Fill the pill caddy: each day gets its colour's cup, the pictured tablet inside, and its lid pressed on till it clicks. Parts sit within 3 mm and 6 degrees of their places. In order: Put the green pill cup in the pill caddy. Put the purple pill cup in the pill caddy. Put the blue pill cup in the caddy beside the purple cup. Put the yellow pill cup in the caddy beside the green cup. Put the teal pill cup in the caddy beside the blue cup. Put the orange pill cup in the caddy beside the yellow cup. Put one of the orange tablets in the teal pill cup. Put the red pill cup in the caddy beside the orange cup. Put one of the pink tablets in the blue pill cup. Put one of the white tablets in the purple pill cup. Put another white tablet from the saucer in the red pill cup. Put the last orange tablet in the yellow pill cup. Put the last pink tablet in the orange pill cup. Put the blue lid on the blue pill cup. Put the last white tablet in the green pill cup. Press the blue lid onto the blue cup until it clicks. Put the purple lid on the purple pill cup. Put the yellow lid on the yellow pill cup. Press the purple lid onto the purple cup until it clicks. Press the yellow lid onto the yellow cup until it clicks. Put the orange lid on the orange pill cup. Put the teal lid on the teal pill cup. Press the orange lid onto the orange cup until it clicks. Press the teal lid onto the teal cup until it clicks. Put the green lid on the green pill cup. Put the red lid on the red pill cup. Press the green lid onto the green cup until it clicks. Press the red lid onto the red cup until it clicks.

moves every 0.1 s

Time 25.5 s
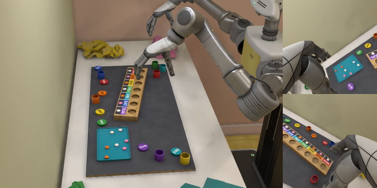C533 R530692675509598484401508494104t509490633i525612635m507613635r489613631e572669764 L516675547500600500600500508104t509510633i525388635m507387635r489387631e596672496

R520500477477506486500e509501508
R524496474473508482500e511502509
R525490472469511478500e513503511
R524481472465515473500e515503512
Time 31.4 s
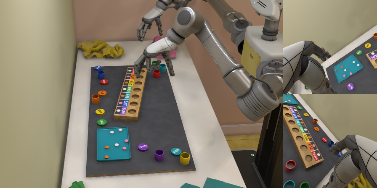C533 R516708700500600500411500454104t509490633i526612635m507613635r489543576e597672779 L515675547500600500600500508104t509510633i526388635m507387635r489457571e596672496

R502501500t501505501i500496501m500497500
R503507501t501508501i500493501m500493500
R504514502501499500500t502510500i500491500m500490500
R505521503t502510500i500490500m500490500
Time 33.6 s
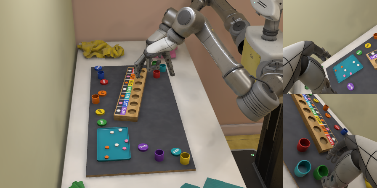C533 R522741703500600500413500451044t514521634i526581636m506581635r489543572e602680783 L516675547500600500600500508104t509510633i526388635m507387635r489457571e596672496

R500520500
R501513500
R501508500
hold
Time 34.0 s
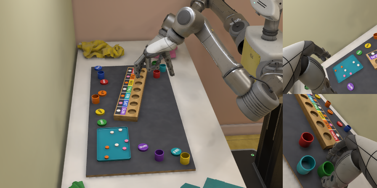C533 R522748703500600500413500451044t514521634i526581636m506581635r489543572e601683783 L515675547500600500600500508104t509510633i526388635m507387635r489457571e596672496

hold
R501499500
hold
Rt500501500i500498500m500499500 L501500500t500497501i500502501m500501500
R501500500t501504500i500494500m500495500 L502506497500501500500t501493501i500505501m500505500
R502500500t501508500i500491500m500492500 L502514494500503500500t501490501i500509501m500508500
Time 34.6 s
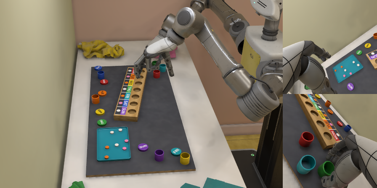C533 R522748703500600500413500451041t514522634i526579636m506580635r489543572e601684783 L515676547500600500600500507101t509507634i526391636m506389635r489457571e596672495

Rt502510500i500494500m501490500 L503524489500505500500t502490500i500508499m500510500
Rt501504500i500494500m501495500 L504532486500507500500t501491499i500503498m500511500
Rt500500499i500498500m500500499 L504535484500507500500t501491500m500511500
Rt500504499i499496499m500499499r500501498 L504536484500507500500t501491500i500503499m500511500
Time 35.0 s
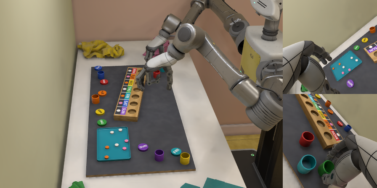C533 R522748703500600500413500451030t515526634i526573636m507573635r489543572e601683783 L516688541500600500600500499077t511494634i525400636m506403635r489457571e604678490

Ri499498499r500500497 L504536484501508500500t502490500i500507500m500510500
Rt501506499i500497499m500498500r500500497 L504536484501508500500t502490500i500510500m500510500
R501493500r500500497 L504536484500507500500t501491500i500510500m500505500
R500485499t500505499r500500497 L504536485500507501500t500498500i500510500m500505500
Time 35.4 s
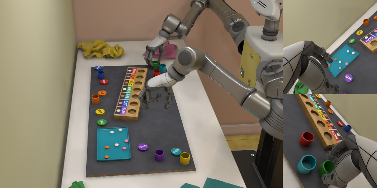C533 R522747703500600500413500451029t515527634i526573636m507573635r489544568e601683783 L517704535500600500599500488054t513482634i525410635m506415635r489457571e614682486

R498483491r500501497 L504535485500507501500t500498500i500505500m500504500
R495485481 L504535484500507500500t500498500i500505500
R490487469 L503536484500507500500t500499500i500501500m500501500
R486485460 L503537485500507500500t500496500i500503500m500502500r500500497
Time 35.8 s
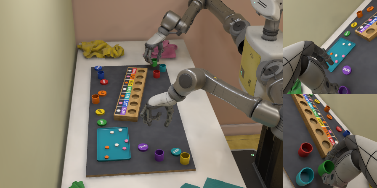C533 R520741696500600500413500451029t515527634i526573636m507573635r489544565e594685781 L519719528500600500597500477046t514480634i525417636m506418635r489457571e622685483

R485484454 L504536485500507500500t500499500m500501500r499500500
R486485453e451510472 L504535485500507500500t500497500i500502500m500502500r499500500e511503497
R486489453e453508470 L504529487500506500500t500501500m501500500r500500502
R485494454500501501500 L503520491500505500500
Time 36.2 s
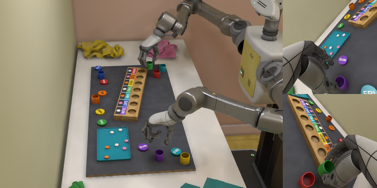C533 R513736677500600500413500451029t515527634i526573636m507573635r489544565e574689770 L520734522500600500595500467042t514478634i525419636m507420635r489457571e626686482

R485497454 L502511496m500499500
R485499455 L501503499
R485499455
R486499455
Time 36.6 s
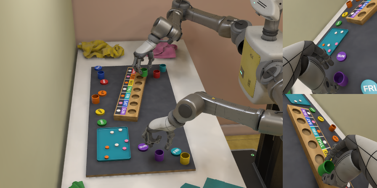C533 R506735657500600501413500451029t515527634i526573636m507573635r489544565e557693754 L520737521500600500594500465044t514479634i525419636m507419635r489457572e627687482

R486499454499501500500
R486499455e473503457
R488499463e480500465
R492499473
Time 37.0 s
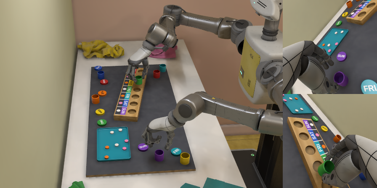C533 R500735638501600500412501452029t515527634i526573636m507573635r489544565e545694737 L520737520500600500594500465044t514479634i525419636m507419635r489457572e627686482

R496499487
hold
hold
hold
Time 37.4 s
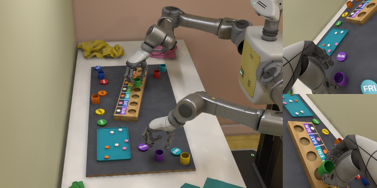C533 R498735635500600500412500452029t515527634i526573636m507573635r489544565e544695734 L520737521500600500594500465044t514479634i525419636m507419635r489457572e627687482

hold
hold
Rm500497499
R501499502 L502498502
hold
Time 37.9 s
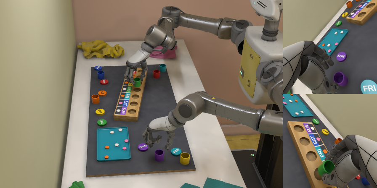C533 R498735635500600500412500452029t515527634i526573636m507573635r489544565e544695734 L520737521500600500594500465044t514479634i525419636m507419635r489457572e627686482

hold
hold
R501507502 L501510501
R501514503 L500520502500500501500
R501515502 L500523502
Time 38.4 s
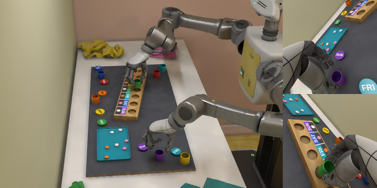C533 R498738636500600500412500452029t515527634i526573636m507573635r489544565e544697734 L520741521500600500594500465044t514479634i525419636m507419635r489457572e627688482

R501510501 L501518501
R501507501 L502512500
R501506501 L501507501
R501506501
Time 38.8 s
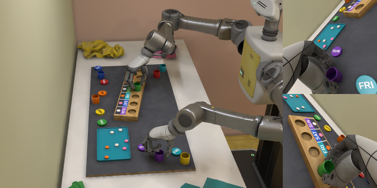C533 R498742636500600500412500452029t515527634i526573636m507573635r489544565e544699735 L520747521500600500594500465044t514479634i525419636m507419635r489457572e627690482

R501506501
hold
hold
hold
hold
